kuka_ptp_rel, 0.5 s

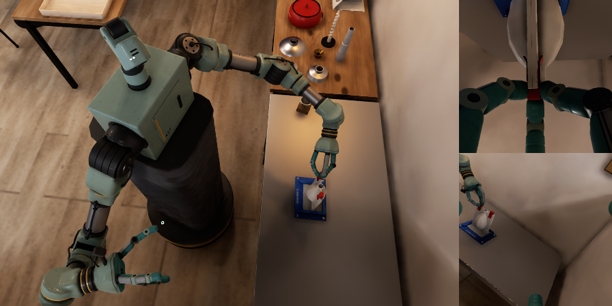R joints -10 39 74 128 -91 102 -143, 293 -402 492, 76 64 -7, 64 -77 -4, 142, tips 0 -82 147, 71 41 147, -71 41 147. L joints 58 35 -67 57 140 -65 -123, 629 152 174, 21 -80 -57, 78 49 -40, 7, tips 0 11 145, 11 -8 145, -8 -5 144. Torso joints 487. Base. Camera 517 -401 1290, -21 39 -90, 91 42 -3

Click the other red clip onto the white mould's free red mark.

R: PTP_REL {A1 -0.03, A2 -0.03, A3 0.08, A4 0.02, A5 0.04, A6 0.04, A7 -0.02}
L: PTP_REL {A1 -0.06, A2 0.11, A3 0.00, A4 0.21, A5 -0.06, A6 0.10, A7 0.03}
L: GRIP(13.5)
L: SET_thumb({thumb_x -1.0, thumb_y 31.0, thumb_z 19.8})
L: SET_index({index_x 30.6, index_y -26.5, index_z 26.8})
L: SET_middle({middle_x -24.5, middle_y -18.9, middle_z 16.7})
